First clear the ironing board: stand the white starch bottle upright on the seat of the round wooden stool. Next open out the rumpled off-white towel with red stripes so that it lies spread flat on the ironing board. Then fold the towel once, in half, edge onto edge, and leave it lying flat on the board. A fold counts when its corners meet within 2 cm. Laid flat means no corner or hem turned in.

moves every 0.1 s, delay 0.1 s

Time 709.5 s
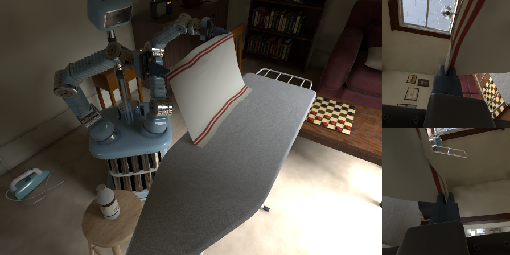C542 R478596431583504445504400498002e362636476 L540596527590505458495600501002e444647590

R481445513495500492500 L482446513496499491500
R485464509495500493500 L486465510496500493500
R491488505496500495500 L491488506497500494500
R498510501 L497509502
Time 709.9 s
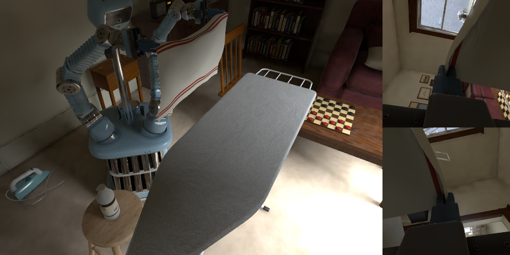C542 R471579435583492445494400505002e362634479 L534579531590493458506600497002e444646589

R502521498499500498500e483499499 L502521498499500498500
R507524494499500498500 L508524494499500498500
R512522491498500497500 L512521491499500497500
R517517488497500496500 L517516489498500496500
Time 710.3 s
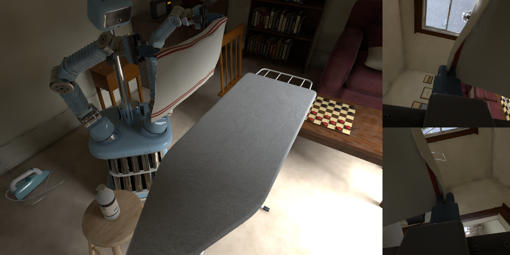C542 R473586434583489445491401506002e357634478 L536587530590490458509599495002e440649592

R520512486497500495500 L519512487497500495500
R521507486496500494500 L521508485496500493500
R521505485495500493500 L522505485496500492500
R521501485494500492500 L521500484496500491500
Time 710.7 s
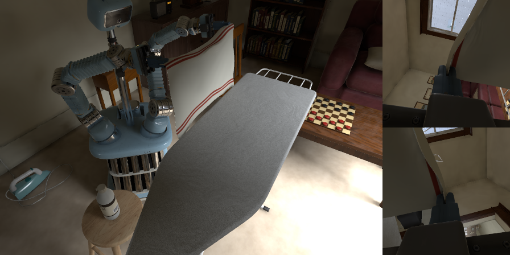C542 R481592428582482445485402510002e363636475 L544592524589481459517598492002e436644586

R522497485494500491500 L521497484496500491500
R522493485493500491500 L520494484495500490500e477465416
R521491485493500490500 L521493485495500489500e491470415
R520491486493500490500 L521490488495500489500e505478430
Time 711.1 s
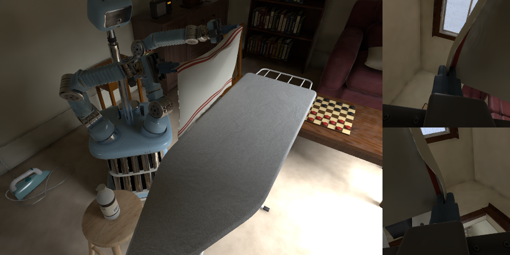C542 R491591422579468447474405518002e374642469 L553592518586469460528595486002e429632558

R518491488493500490500 L519491490495500490500e515486450
R512493493495500493500 L512493494496500492500
R504495497
R499496500
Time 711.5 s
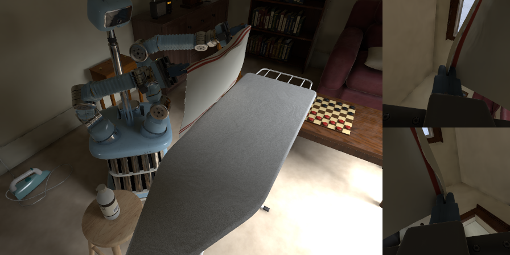C542 R498589418575457450464410524002e383649464 L560590514582457462539590481002e434629544

L498497501
hold
hold
R498498501
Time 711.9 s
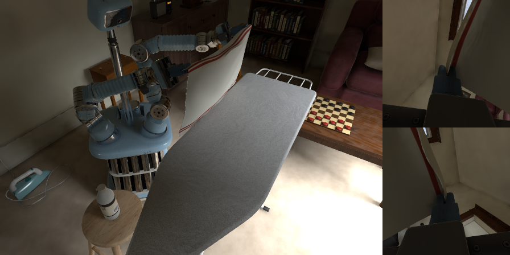C542 R498589418575456450464410524002e383649464 L560589514582456462540590481002e434628544

hold
hold
hold
hold
